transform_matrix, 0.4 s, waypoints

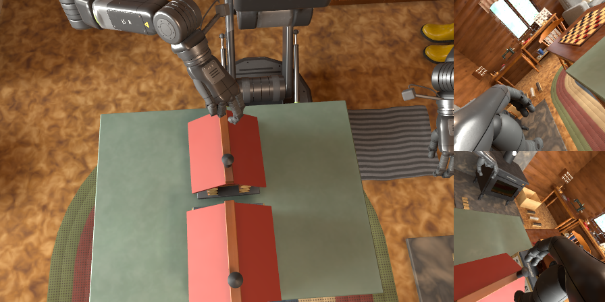R 456 -198 1086, 13 0 -99, 75 66 9, 50, tips 15 14 125, 23 79 126, 7 80 125, -10 40 66, -21 39 59. L 575 340 933, 33 8 -94, -94 6 -33, 42, tips 14 -18 124, 24 -75 125, 6 -75 126, -10 -40 66, -21 -39 60. Base. Camera 854 -219 1850, -36 3 -93, 7 100 0
right matrix: -0.650 0.749 0.127 0.456 0.755 0.656 -0.003 -0.198 -0.086 0.093 -0.992 1.086; gripper: 0.050; thumb: 0.015 0.014 0.125; index: 0.023 0.079 0.126; middle: 0.007 0.080 0.125; ring: -0.010 0.040 0.066; little: -0.021 0.039 0.059
left matrix: -0.029 -0.942 0.334 0.575 -0.995 0.058 0.077 0.340 -0.093 -0.330 -0.939 0.933; gripper: 0.042; thumb: 0.014 -0.018 0.124; index: 0.024 -0.075 0.125; middle: 0.006 -0.075 0.126; ring: -0.010 -0.040 0.066; little: -0.021 -0.039 0.060
base: 0.000 0.000 0.000

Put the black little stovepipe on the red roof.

done
